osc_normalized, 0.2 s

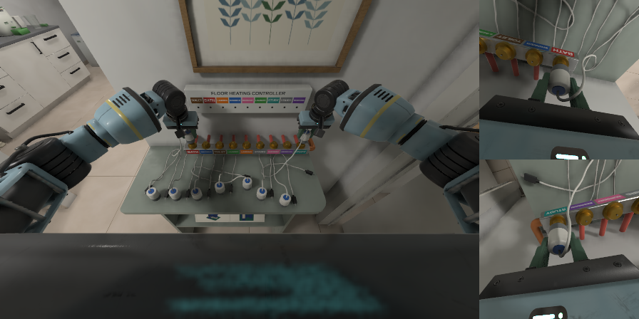R 607 -272 157, 25 0 -97, -1 100 0, 36. L 606 209 157, 26 0 -97, 0 100 0, 36. Base. Head 0 51. Camera 106 0 605, 64 0 -77, 0 -100 0

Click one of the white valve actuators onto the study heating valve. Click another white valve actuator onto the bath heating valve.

[0.003, 0.006, -0.113, 0.000, 0.000, 0.000, 0.52, -0.002, 0.001, -0.117, -0.007, 0.007, 0.001, 0.52, 0.000, 0.000, 0.000, 0.000, 0.000]
